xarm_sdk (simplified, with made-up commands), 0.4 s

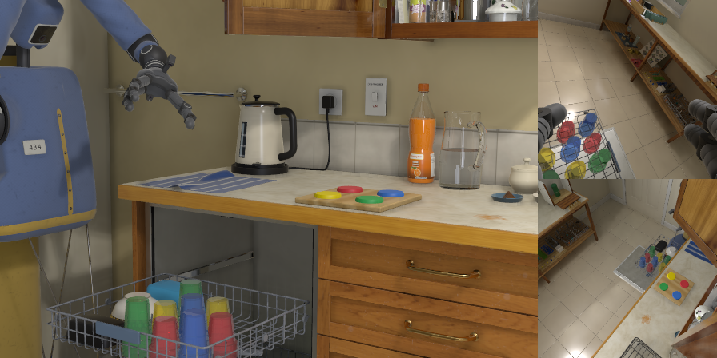R 632 -42 568, 65 -58 -49, -45 -81 37, 135, tips 0 -80 177, 15 78 178, -15 78 178. Base. Camera 2073 -1561 694, -58 80 -14, 81 59 1
arm.set_servo_cartesian([632.3, -41.7, 568.3, 143.0, -52.4, 1.7])
arm.set_gripper_position(754)
arm.move_thumb(0.0, -79.9, 176.9)
arm.move_index(15.2, 77.8, 178.4)
arm.move_middle(-15.2, 77.8, 178.4)
base.move(0.0, 0.0, 0.0)

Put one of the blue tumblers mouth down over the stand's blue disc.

arm.set_servo_cartesian([639.6, -57.5, 522.1, 157.3, -45.1, 0.6])
arm.set_gripper_position(648)
arm.move_thumb(0.0, -69.6, 176.6)
arm.move_index(15.2, 67.7, 178.0)
arm.move_middle(-15.2, 67.7, 178.0)
base.move(0.0, 0.1, 0.0)
